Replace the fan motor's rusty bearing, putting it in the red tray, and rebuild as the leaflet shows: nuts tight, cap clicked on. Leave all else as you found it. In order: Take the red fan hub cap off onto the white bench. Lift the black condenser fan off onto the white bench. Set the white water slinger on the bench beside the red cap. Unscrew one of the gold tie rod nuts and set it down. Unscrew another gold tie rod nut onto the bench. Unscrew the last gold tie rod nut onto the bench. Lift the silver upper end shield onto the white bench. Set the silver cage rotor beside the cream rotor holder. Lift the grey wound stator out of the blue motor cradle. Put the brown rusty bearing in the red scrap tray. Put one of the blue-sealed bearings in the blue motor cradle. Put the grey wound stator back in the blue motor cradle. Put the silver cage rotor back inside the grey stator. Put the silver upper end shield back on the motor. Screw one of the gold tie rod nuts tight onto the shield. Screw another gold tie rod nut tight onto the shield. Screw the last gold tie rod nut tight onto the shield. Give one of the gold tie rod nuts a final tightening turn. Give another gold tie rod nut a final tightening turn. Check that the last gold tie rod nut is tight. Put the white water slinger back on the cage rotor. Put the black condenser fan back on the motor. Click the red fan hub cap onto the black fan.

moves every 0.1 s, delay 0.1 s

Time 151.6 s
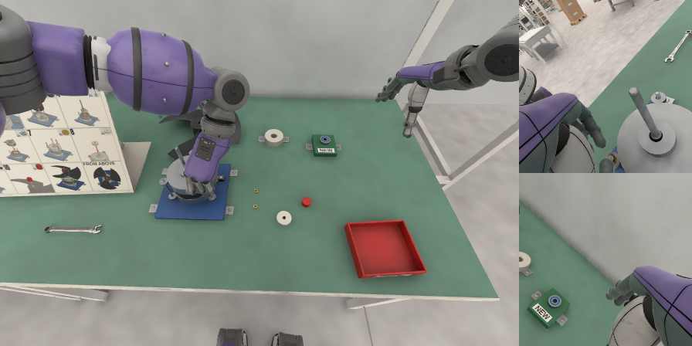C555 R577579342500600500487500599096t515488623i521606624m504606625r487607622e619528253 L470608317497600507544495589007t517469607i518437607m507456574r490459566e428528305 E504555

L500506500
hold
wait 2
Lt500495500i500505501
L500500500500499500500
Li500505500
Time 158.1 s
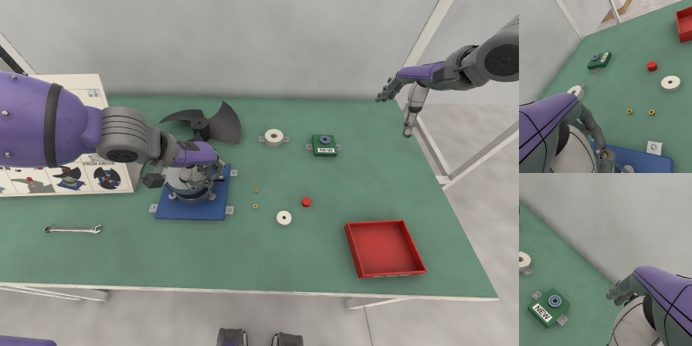C555 R577579342500600500487500599096t515488623i521606624m504606625r487607622e618528253 L470609318498600493413495452006t517468606i518438608m506456573r490460566e395516285 E504555

L500500502500523500500e502510503
L501500500499524500500e496522499
L501501499500526500500e497528499
L501500499500536500500e503530504
L502499499500547500500
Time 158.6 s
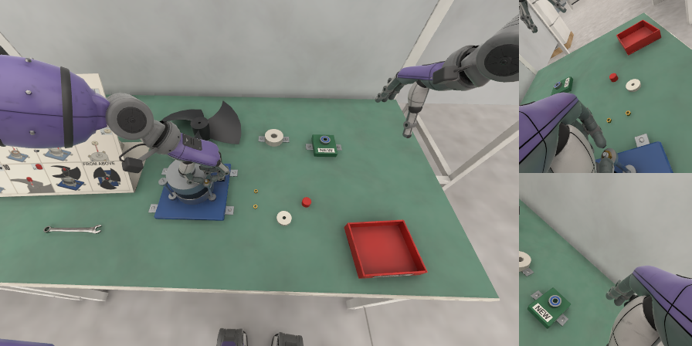C555 R577579342500600500487500599096t515488623i521606624m504606625r487607622e619528253 L470609319495600494401494490006t517468606i518438608m506456574r490460566e396526286 E504555

L502501497499553500500
L502500498500555500500e532508527
L502500498500554500500
L501500498500553500500
L500501498500554501500e536500522
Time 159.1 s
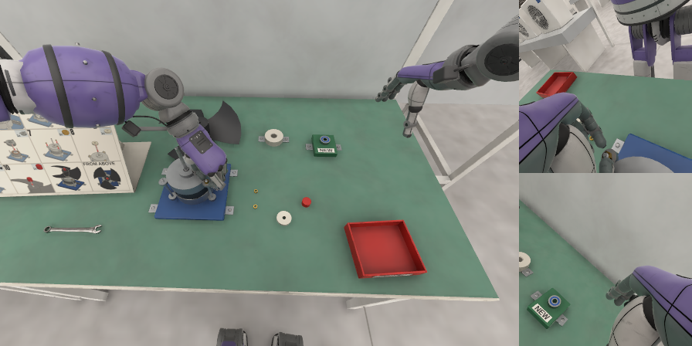C555 R577579342500600500487500599096t515488623i521606624m504606625r487607622e618528253 L471609318493600500434495575006t517468606i518438608m506456574r490460566e411532297 E504555

L499501499501553501500
L499500499501554501500e533495517
L499500499501554501500
L498500499501553501500e526492511
L497500499501551501500
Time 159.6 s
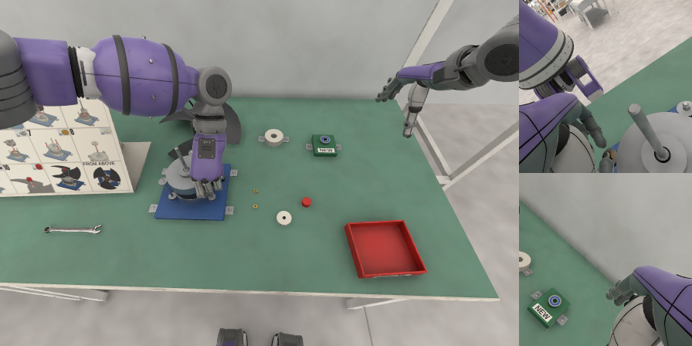C555 R577579342500600500487500599096t515488623i521606624m504606625r487607622e618528253 L471609317497600506524495597006t517468606i518438608m506456574r490460566e426530305 E504555

L497500500501544501500
L498500500501534501500
L499500501501518501500
hold
L500500500500501500500
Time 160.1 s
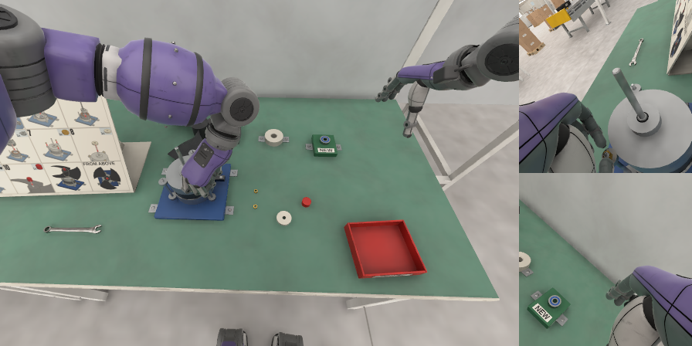C555 R577579342500600500487500599096t515488623i521606624m504606625r487607622e619528253 L470609317500600508574495567006t517468606i518438608m506456574r490460566e430528306 E504555

hold
L500500500
Lt500497500i500504500
Lt500495500i500505500
L500500500500499500500i500505500e502497500
Lt500499500i501505500
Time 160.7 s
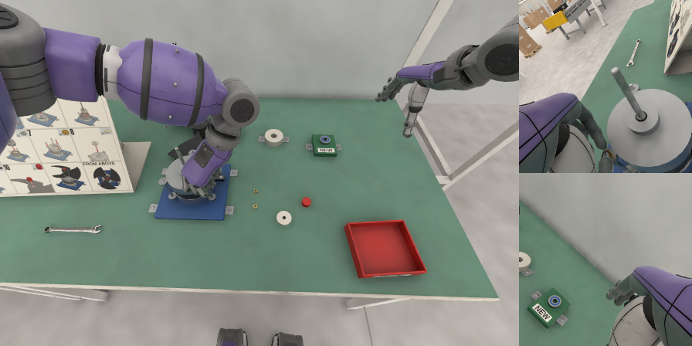C555 R577579342500600500487500599096t515488623i521606624m504606625r487607622e618528253 L470609317500600508574495567001t517465606i518442608m506456574r490460566e430528306 E504555

Lt500503500i501505500
Li500505499
L500500500500498500500t500499499i500502498
L501500501500491500500t501495498i501503497m500500498r500500498
L501500501500481500500t501495498i501504497m500500497r500500497
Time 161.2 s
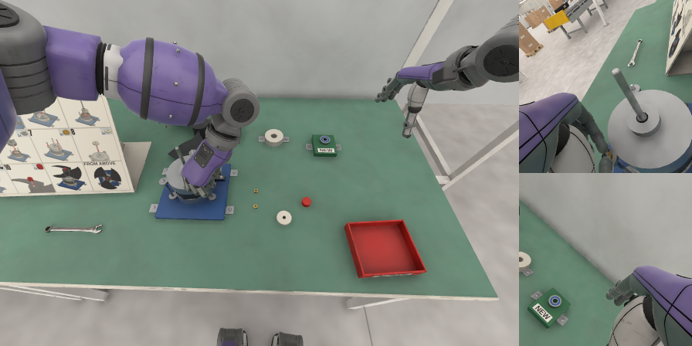C555 R577579342500600500487500599096t515488623i521606624m504606625r487607622e618528253 L470609317500600508570495571000t517466606i519445608m506456574r490460565e430528306 E504555

L501500501500469500500t501494498i501506497m500500497r500500497
L501500502500458500500i501507497m500500497r500500497e487505496
L501500502500452500500m500500497r500500497
L501500502500452500500m500500497r500500497
L501500502500452500500i501507496m500500497r500500497e476503489
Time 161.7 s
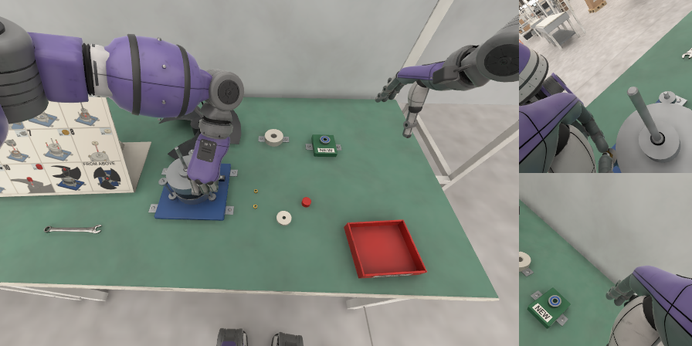C555 R577579342500600500487500599096t515488623i521606624m504606625r487607622e618528253 L471609317495600506505495600000t518465606i519445608m506456568r490460560e423531303 E504555

L500501502500452500500m500500497r500499497
L500501503500451500500e470500484
L499501503500452499500t500494497m500500497r500499498
L499500502500452499500e467498479
L499500502500452500500
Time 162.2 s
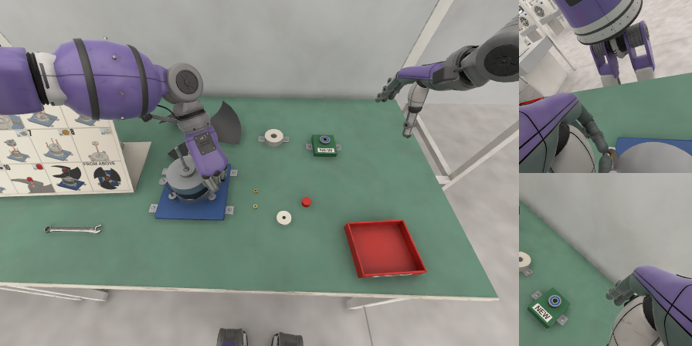C555 R577579342500600500487500599096t515488623i521606624m504606625r487607622e618528253 L471609318492600500427495569000t518465606i519445608m506456564r490458557e407531295 E504555

L498501502500451500500m500499499r499499499
L498501502500451499500e472492476
L497501502501452500500
L497501501501454500500
L498501501500460499500
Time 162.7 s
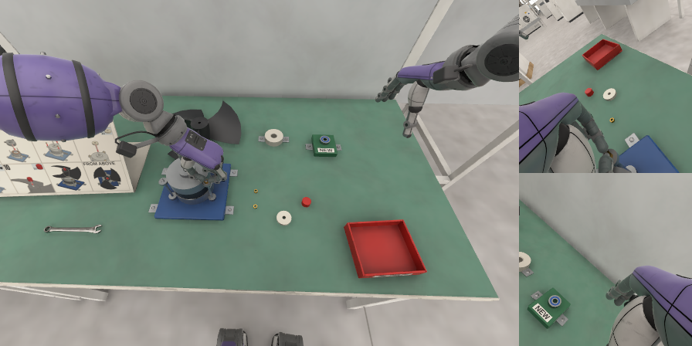C555 R577579342500600500487500599096t515488623i521606624m504606625r487607622e618528253 L470609319494600494401494489000t518465606i519445608m506455563r489457556e394526285 E504555

L498501500500466499500
L498501499500468500500
L498501499500467500500
L498501499500466500500
L498501499500464500500
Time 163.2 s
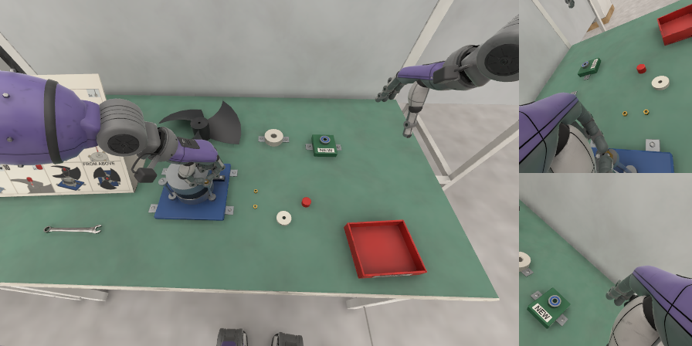C555 R577579342500600500487500599096t515488623i521606624m504606625r487607622e618528253 L469609319499600492421494439000t517465606i519445608m506455563r489457556e390526279 E504555

L498501498500458500500
L498500498500455500500
L499500498501452500500e513517514
L499500498501451500500
L499500498500452500500
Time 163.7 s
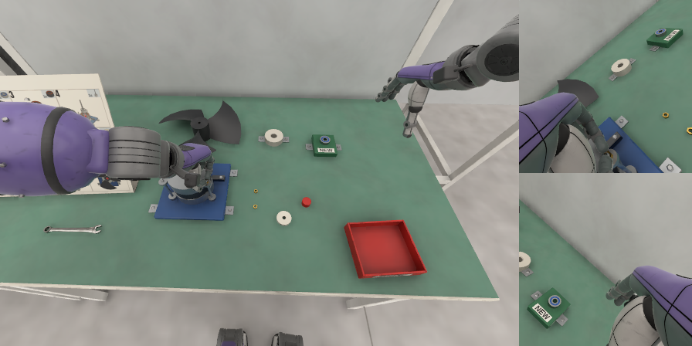C555 R577579342500600500487500599096t515488623i521606624m504606625r487607622e619528253 L469609318505600494487495401000t517465607i519445608m506455563r489457556e394536283 E504555

L500501498500451500500e532518527
L500500498500451501500
L501500498500451501500
L501501498499452501500e534520520
L501501498499454501500e532515517
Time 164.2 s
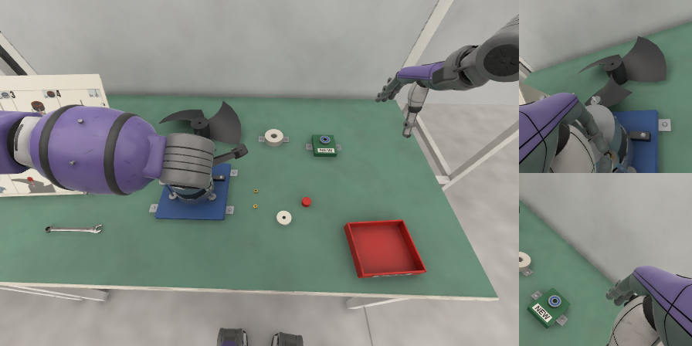C555 R577579342500600500487500599096t515488623i521606624m504606625r487607622e618528253 L469609318508600501573494432000t517466607i519446608m506455563r489457556e410546294 E504555

L502501498499461501500e527506515
L502500499499472501500e519497512
L501500499499484501500
hold
hold
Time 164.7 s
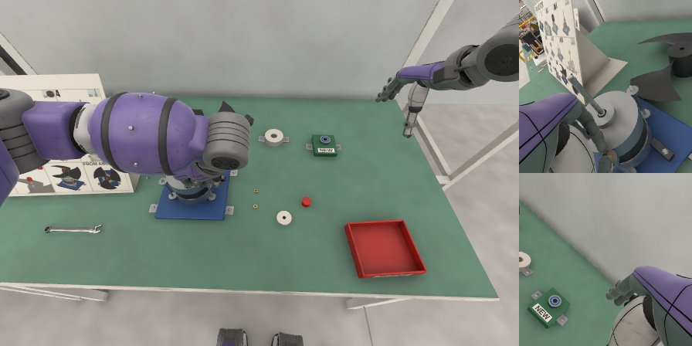C555 R577579342500600500487500599096t515488623i521606624m504606625r487607622e618528253 L469609317506600504595495470000t517466607i519446608m506455563r489457556e418547298 E504555

L501501500i501505497
Lt500497499i500502499
L500501500500501500500t500501500i500499500
L500502500500504500500
L499501500500522500500t500503500i500498500
L499501501500541500500t500503500i500497500e478482492
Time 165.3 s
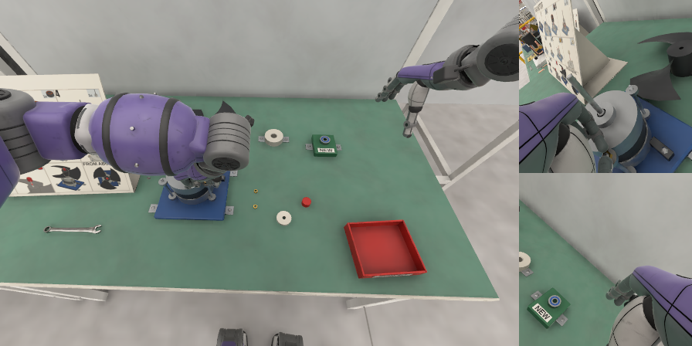C555 R577579342500600500487500599096t515488623i521606624m504606625r487607622e618528253 L469609317507600502587495450003t517467606i519444608m506455563r489457556e416546298 E504555

L498500502500552500500t500504500i499496500
L499500502500552500500t500502500i499495500m500501505r500501504
L500500502500553500500t500499500m500500506r501501505e463480477
L501499502500554499500t501498500m500500506r501501505
L501499502500554499500m500500506r500501505e465480470
